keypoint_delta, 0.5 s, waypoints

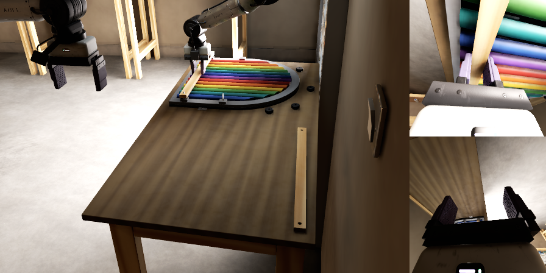R -309 371 910, 0 100 0, -97 0 24, 94. L -58 616 1576, 0 100 0, 97 0 -23, 25. Base. Camera 669, -3 50 86, 100 6 0

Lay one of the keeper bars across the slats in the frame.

R500500500 L500508500475499506524499494 B500500500
